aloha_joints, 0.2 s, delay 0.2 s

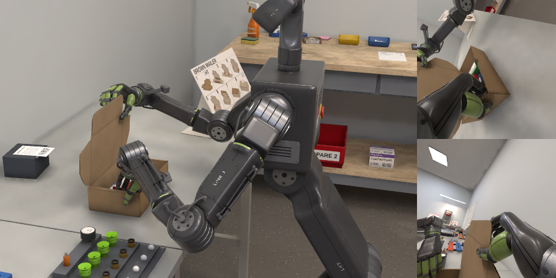R joints 43 13 -7 69 112 -77 -51, 553 -60 1098, -8 91 -41, 33 42 85, 39, tips 16 20 125, 21 74 125, 4 74 125, -13 75 122, -28 77 109. L joints 29 43 -35 115 67 -68 -53, 444 140 902, 39 1 -92, 0 100 1, 4, tips 15 -36 124, 21 -55 125, 4 -55 125, -13 -55 122, -28 -54 109. Torso joints 450. Base. Camera -168 1599 1704, 23 -90 -36, -97 -25 1
[0.503, 0.759, -0.609, 2.013, 1.166, -1.195, -0.931, 0.04, 0.015, -0.036, 0.124, 0.021, -0.055, 0.125, 0.004, -0.055, 0.125, -0.013, -0.055, 0.122, -0.028, -0.054, 0.109, 0.758, 0.224, -0.129, 1.209, 1.951, -1.345, -0.884, 0.41, 0.016, 0.020, 0.125, 0.021, 0.074, 0.125, 0.004, 0.074, 0.125, -0.013, 0.075, 0.122, -0.028, 0.077, 0.109, 0.450, 0.000, 0.000, 0.000]

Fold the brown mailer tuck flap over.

[0.500, 0.758, -0.609, 2.010, 1.163, -1.191, -0.927, 0.00, 0.018, -0.063, 0.112, 0.020, -0.043, 0.120, 0.004, -0.049, 0.122, -0.012, -0.049, 0.120, -0.028, -0.053, 0.109, 0.739, 0.214, -0.104, 1.241, 1.959, -1.384, -1.039, 0.40, 0.015, 0.020, 0.124, 0.021, 0.074, 0.125, 0.004, 0.073, 0.125, -0.013, 0.075, 0.122, -0.028, 0.077, 0.109, 0.450, 0.000, 0.000, 0.000]
